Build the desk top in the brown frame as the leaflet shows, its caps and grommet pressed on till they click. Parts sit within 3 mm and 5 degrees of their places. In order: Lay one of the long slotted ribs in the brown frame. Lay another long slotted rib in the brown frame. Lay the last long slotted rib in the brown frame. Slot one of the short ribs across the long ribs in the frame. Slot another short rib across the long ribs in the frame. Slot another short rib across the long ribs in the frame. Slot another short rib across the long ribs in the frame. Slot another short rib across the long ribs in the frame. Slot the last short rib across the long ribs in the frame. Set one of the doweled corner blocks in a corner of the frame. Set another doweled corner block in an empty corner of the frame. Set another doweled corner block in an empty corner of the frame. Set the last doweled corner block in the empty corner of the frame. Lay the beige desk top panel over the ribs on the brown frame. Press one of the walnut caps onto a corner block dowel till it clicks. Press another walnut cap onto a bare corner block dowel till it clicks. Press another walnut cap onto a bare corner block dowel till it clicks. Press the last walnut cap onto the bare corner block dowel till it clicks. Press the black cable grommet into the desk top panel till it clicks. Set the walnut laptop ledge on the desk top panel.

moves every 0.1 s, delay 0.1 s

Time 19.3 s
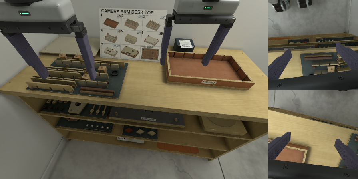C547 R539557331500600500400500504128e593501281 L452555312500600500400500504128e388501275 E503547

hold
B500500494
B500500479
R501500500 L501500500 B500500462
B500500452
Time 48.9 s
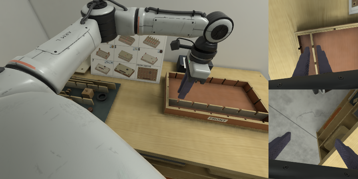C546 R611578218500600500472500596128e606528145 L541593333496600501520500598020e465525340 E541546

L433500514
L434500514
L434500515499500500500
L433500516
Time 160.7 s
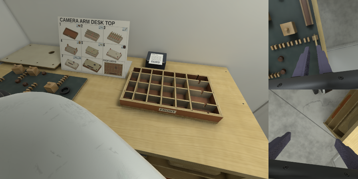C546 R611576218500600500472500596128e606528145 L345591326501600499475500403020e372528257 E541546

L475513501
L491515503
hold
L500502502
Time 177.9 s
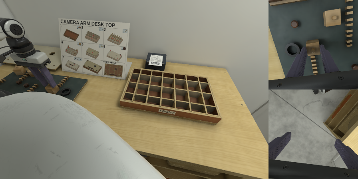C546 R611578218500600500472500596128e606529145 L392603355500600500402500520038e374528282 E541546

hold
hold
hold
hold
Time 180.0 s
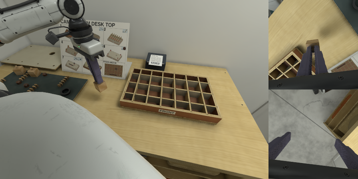C546 R611578218500600500472500596128e606529145 L468584341508600495434509574008e394534319 E541546

L566499487499516496500
L566499488500516497500e554510537
L567499488500516497500e560506532
L567499487499516497500e562505526
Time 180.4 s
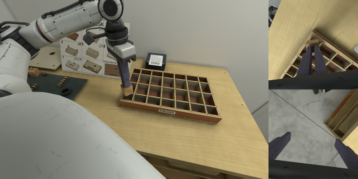C546 R611578218500600500472500596128e606529145 L497584335510599492454512588008e419539336 E541546

L566500486499516497500e562505519
L566499487500516496500e562504512
L566499487500516496500e563502506
L566500487500516496500e562500501
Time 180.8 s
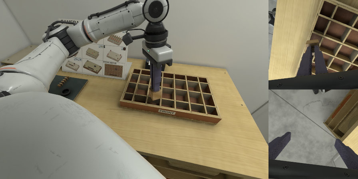C546 R611579218500600500471500596128e606529144 L526585329511599488478514596008e448542342 E541546

L566500488500516497500e563499495
L566499488499516497500e563497489
L567499488499516496500e559494484
L565501488500516496500
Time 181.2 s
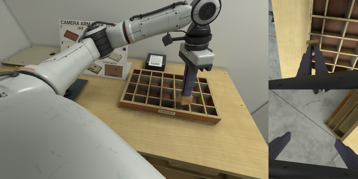C546 R611579218500600500471500596128e606529145 L556584324511598483503516599008e476539337 E541546

L559501489500515496500
L551503491500513496500
L531511496501508497500
L513517500
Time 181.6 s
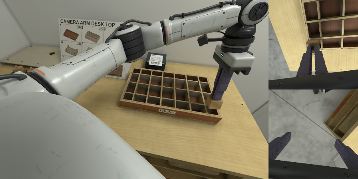C546 R611578218500600500472500596128e606528145 L577585319511598481522516596008e496537327 E541546

L503513502
hold
hold
hold
L499501500
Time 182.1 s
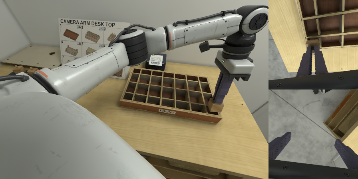C546 R611578218500600500472500596128e606528145 L578588319512598482522515596008e496538327 E541546

L499503499499499500500
L499504499
L499505500
L499505501
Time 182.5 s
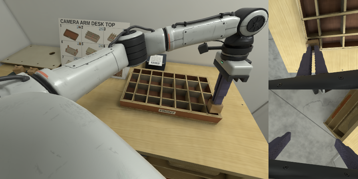C546 R611578218500600500472500596128e606528145 L577590319512597481521516596008e495540327 E541546

L499503503
L498501504
L498500503502500502500
L499501501505500504500
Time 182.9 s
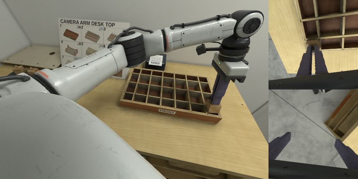C546 R611578218500600500472500596128e606528145 L577591320512598481521516596008e495540327 E541546

L500502500507500505500
L501503499508500505500
L501504499508500505500
L501505499507500504500
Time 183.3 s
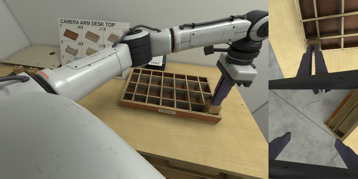C546 R611578218500600500472500596128e606528145 L577592319505600492521507598008e500538324 E541546

L500504500506500504500
L500505500505500503500
L501505500503500502500
L501506500502500501500
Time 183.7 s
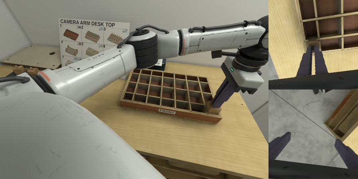C546 R611578218500600500472500596128e606528145 L578594318500600498521502598008e503537321 E541546

L501506500
L500506500
L500506500
L500505500
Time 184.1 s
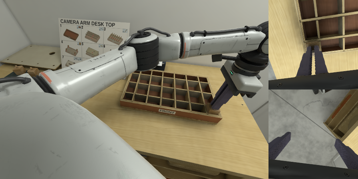C546 R611578218500600500472500596128e606528145 L578596318500600499521501598008e503538321 E541546

L500505500e502498500
L500506500
L500506499
L500506499
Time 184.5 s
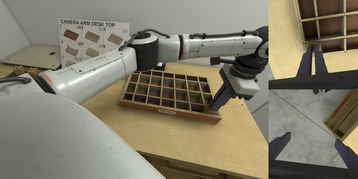C546 R611578218500600500472500596128e606529145 L578599318500600499520501598008e503539321 E541546

L501505499500500501500
L501505500
L500505500
L500504499
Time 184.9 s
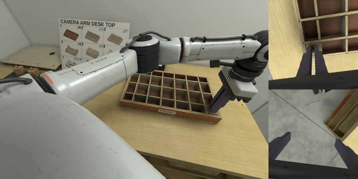C546 R611578218500600500472500596128e606529145 L578601318499600499520501598008e504540320 E541546

hold
hold
L500500500500500500500
hold
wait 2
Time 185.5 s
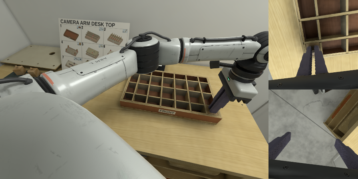C546 R611578218500600500472500596128e606529145 L578601318499600500520501598008e504540320 E541546

hold
L500500500500500500516
hold
hold
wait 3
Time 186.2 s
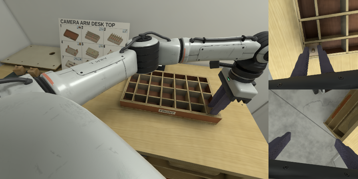C546 R611578218500600500472500596128e606529145 L578601318499600500521501598024e504540320 E541546

L500496500
L500487500
L490483502500498500513
L471485503500494500500
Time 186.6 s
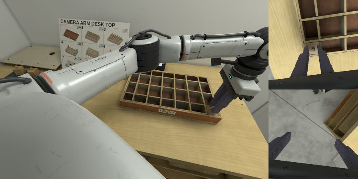C546 R611578218500600500472500596128e606529145 L576597318499600500519500598024e502538322 E541546

L454490506500490500500
L442495507499487500500
L436498506499486500500e442505531
L434499506499486501500
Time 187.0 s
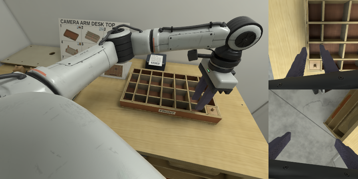C546 R611578218500600500472500596128e606529144 L553594321501600500501500600037e480540336 E541546

L434498507499485501500
L435499507499485501500
L435499507499486502500
L435499509499486502500
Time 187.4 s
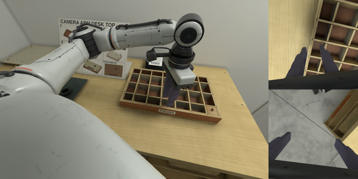C546 R611578218500600500472500596128e606529145 L524593324501600500480500598037e453542342 E541546

L435499511499485501500
L436498515500485501500e431493490
Re500500500 L437498517500486501500e433491482
L437498518499486501500e434492475
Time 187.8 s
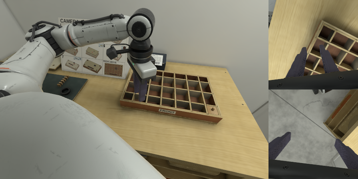C546 R611577218500600500472500596128e606528145 L496591330501600500458500591037e422540337 E541546

L437499518499485501500
L437499516499486501500
L437498514500487502500
L436498511500487501500
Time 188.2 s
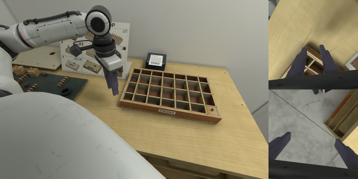C546 R611578218500600500472500596128e606529145 L468591337501600499440501580037e396535321 E541546

L436498509500487501500
L436499506500487501500e464489447
L435499503500486501500e470491445
L435498499500486501500e476492445
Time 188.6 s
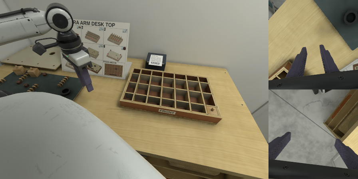C546 R611578218500600500472500596128e606529145 L440591340501600499425501566037e379530296 E541546

L435498495500486501500e482494446
L436498493500486501500e487495448
L436498494500486501500e492496454
L436498497500485501500e496498464
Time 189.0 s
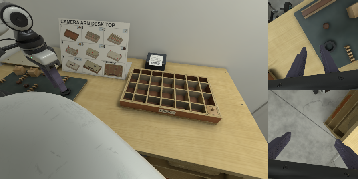C546 R611578218500600500472500596128e606529145 L411590338501600499412501548037e373528273 E541546

L436498501500485501500
L436498504500486501500
L439500505500487501500
L446502505500488501500
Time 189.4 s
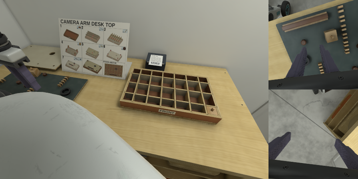C546 R611578218500600500472500596128e606529145 L383589338501600499404501528037e372527265 E541546

L462507505500491501500
L481514503e499507502
L495514502
hold
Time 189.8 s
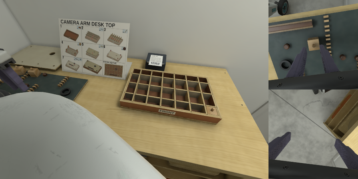C546 R611579218500600500472500596128e606529144 L373595339501600499402501520037e372529265 E541546

hold
hold
hold
L499509500501500501500
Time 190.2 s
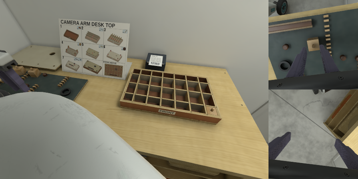C546 R611579218500600500472500596128e606529145 L373595340501600499402501520037e372529265 E541546

L499517500
L500519500
L500517500
L500510500
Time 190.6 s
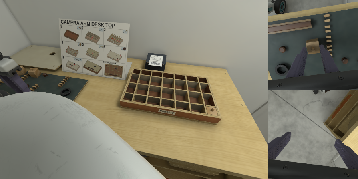C546 R611579218500600500472500596128e606529145 L372603340500600500402500520037e372531264 E541546

L500503500
hold
L500500500500500500463
hold
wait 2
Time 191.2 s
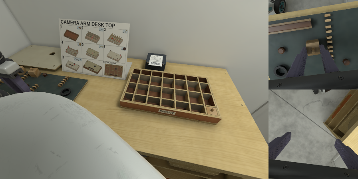C546 R611579218500600500472500596128e606529145 L372603340500600500402500520027e372531264 E541546

hold
hold
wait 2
L500491500
L500480500
